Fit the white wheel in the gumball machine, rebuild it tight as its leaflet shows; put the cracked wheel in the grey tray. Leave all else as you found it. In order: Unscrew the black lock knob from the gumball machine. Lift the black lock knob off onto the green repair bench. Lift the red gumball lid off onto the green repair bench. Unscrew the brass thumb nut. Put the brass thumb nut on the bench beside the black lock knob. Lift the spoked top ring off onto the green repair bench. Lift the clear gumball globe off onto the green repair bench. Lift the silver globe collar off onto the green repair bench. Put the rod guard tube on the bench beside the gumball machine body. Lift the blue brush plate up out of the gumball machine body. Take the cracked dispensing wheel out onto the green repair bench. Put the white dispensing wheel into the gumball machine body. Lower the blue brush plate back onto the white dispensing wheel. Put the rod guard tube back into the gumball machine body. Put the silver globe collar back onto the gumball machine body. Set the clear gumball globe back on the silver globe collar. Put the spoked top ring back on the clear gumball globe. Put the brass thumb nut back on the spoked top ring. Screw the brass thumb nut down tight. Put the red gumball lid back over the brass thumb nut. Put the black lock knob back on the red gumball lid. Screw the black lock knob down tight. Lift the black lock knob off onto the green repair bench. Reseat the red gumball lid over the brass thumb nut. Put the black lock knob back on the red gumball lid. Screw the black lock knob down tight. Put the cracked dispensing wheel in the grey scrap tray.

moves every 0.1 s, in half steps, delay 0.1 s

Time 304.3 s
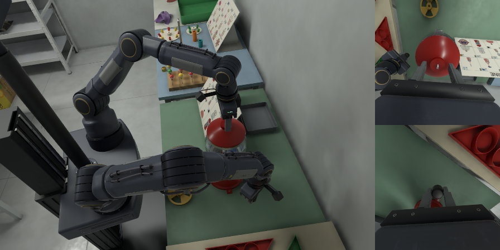C550 R539730353501600500433500426028e482622322 L517674397500600500491500600056e446610431

R492400513501464502500 L472454490
R492402513500464500500 L455476483
R492400513500464500500 L432494474500502500500
R492400513500464500500 L415510467500504500500
R490402516500464500500 L410524462500508500500e458466518
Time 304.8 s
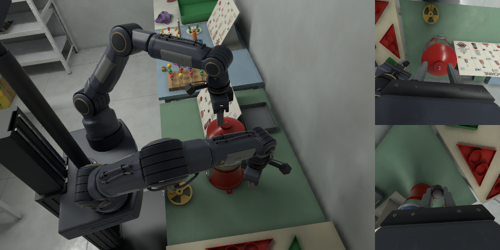C550 R537703356500600500462500408028e473612320 L506666392500600500492500600048e437601433

R490404520500464500500 L412536464500510500500
R487408530498460501500 L418550468500514500500
R481412540498458501500 L422562469498518501500
R475420552500456500500 L434574473498520501500
R468430563500456500500 L444586478500524500500
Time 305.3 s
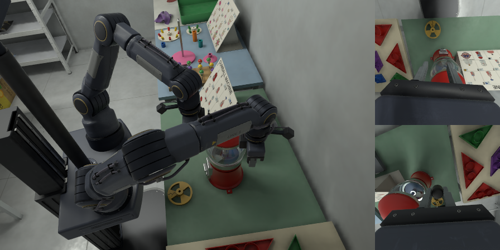C550 R534678363500600500498500400028e468606322 L484680383500600500505500600048e430596434

R465444573500456500500 L457592485500526500500
R461456580500458500500 L467596488498526501500
R459470585500460500500 L472598490500526500500
R457480588500464500500 L473600490500528500500
R462488578500468500500 L475598489500528500500
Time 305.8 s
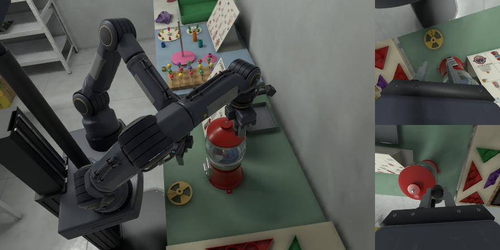C550 R525667382500600500534500406028e468605328 L475703379500600500527500596048e436600430

R467496568500474500500 L474600492500528500500
R476510548502482499500 L473600490499528498500
R486520528502490499500 L475598489497528499500
R492522513500494500500 L476598491500528500500
R496518506 L476596491500526500500e537558458
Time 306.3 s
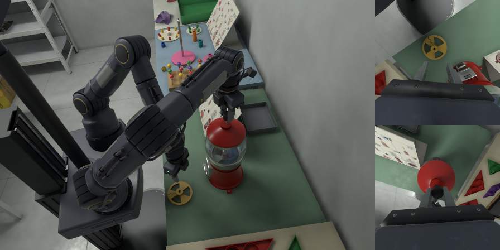C550 R518668397500600500553500415028e470606335 L468734376500600500554500584048e449615418

L481580494499518498500e529552465
L488562496499510498500e520542470
R496498501 L493542498500506500500e514528479
L498524501
hold
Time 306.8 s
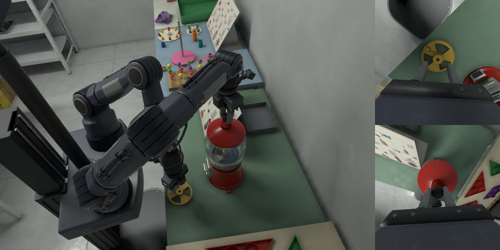C550 R518670398500600500554500416028e470606335 L465751374499600500564500577048e454624410

L498502501
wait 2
R498500501
R497502499
R497504499
R498506501
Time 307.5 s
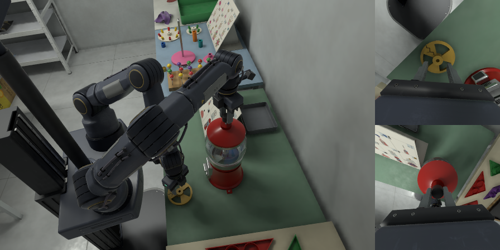C550 R518671397500600500554500416028e470606335 L465752374500600500564500577048e454625410

R496510501
R496510501
R498510501
R498510501
R498508501
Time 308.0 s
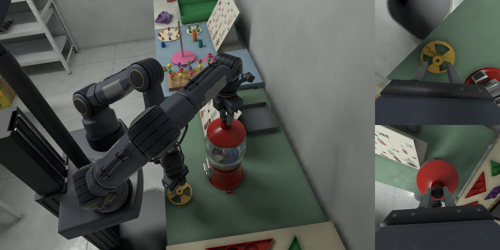C550 R518674397500600500554500416028e471607335 L465752374500600500564500577048e454625410

R498504501
hold
hold
R498500501500544500500
R498500501500590500500
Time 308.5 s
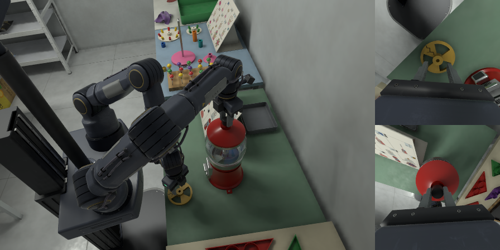C550 R518675397500600500543500410028e471607335 L465752374500600500564500577048e454625410

R499500503500610500500
R499500503502610499500
R499500503502608499500
R498500501502608499500
R498500501502608499500
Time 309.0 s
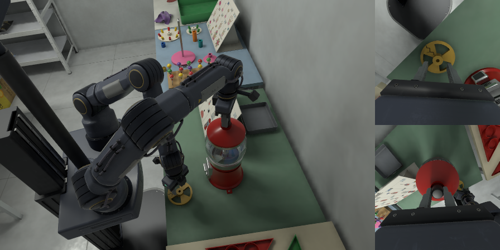C550 R518675397500600500445500416028e467603339 L465752374500600500564500577048e454625410

R498500501502606499500
R499500503500608500500
R499500503499610498500
R498500501499608498500
R498500501500610500500
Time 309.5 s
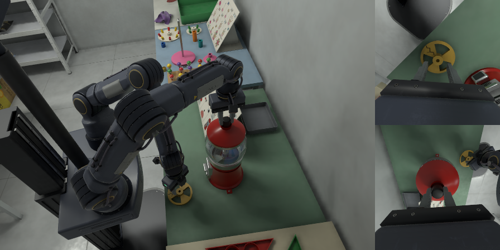C550 R518675397500600500400500502028e463600344 L465752374500600500564500577048e454625410

R498500501499608498500
R498500501499606498500
R498500501500610500500
R498500501500610500500
R498500501499606498500
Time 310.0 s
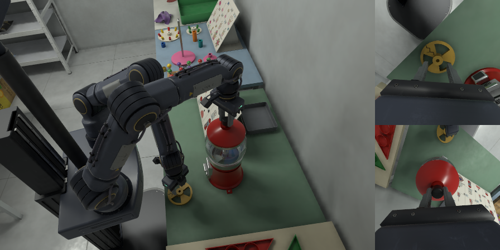C550 R518675397500600500449500586028e459598348 L465752374500600500564500577048e454625410

R498500501500610500500
R498500501500610500500
R498500501500606500500
R498500501500608500500
R498500501500610500500
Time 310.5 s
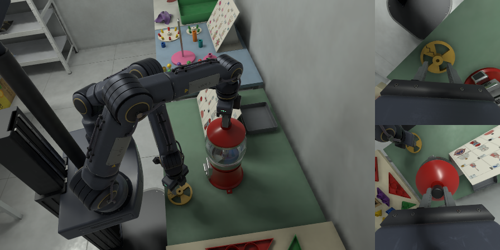C550 R518675397500600500546500589028e455597354 L465752374500600500564500577048e454625410

R498500501500610500500
R498500501500606500500
R498500501500608500500
R498500501500608500500
R498500501500608500500
